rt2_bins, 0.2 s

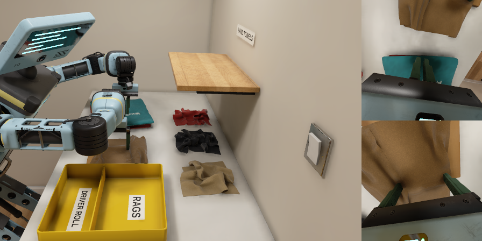R 448 -1 24, 0 1 -100, -100 4 0, 107. L 489 186 103, -1 -9 -100, -100 1 1, 8. Base. Camera 562 -1191 661, 12 91 -40, 99 -11 5

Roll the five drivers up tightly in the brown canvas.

0 128 128 128 128 128 128 7 150 120 123 112 129 130 234 128 128 128
